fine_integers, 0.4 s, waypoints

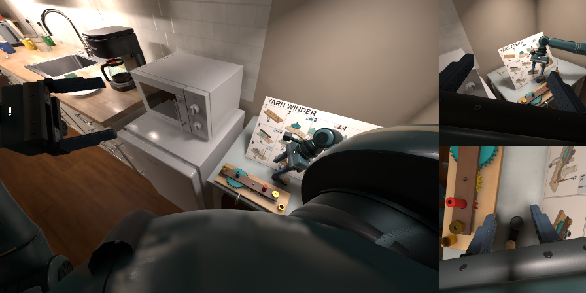R 289 -405 909, 29 36 -88, 78 -62 0, 52. L 413 51 1260, -2 -100 -7, -92 4 -38, 110. Base. Head -28 49. Camera 98 -36 1419, 59 -31 -75, -46 -89 0
28881,-40495,90914,-25800,-12422,-6426,5210,41283,5112,125987,10226,-15563,14328,11000,0,0,0,-4804,8489

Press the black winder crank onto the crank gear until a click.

28213,-41072,90817,-26095,-11906,-6345,5210,41300,5105,125976,10231,-15564,14330,11000,2,4,0,-4803,8486
